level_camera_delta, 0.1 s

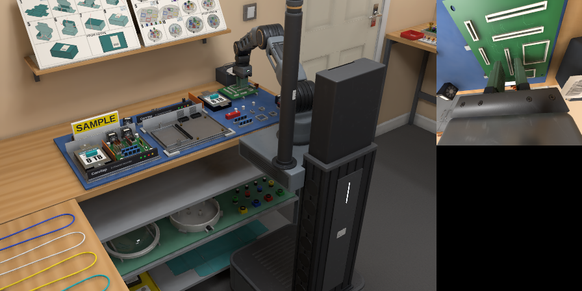R 98 890 2047, 0 100 0, -54 0 84, 21. Base. Camera 1810, -1 52 85, 100 2 0

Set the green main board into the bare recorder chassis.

R494512496500500500499 B500500500
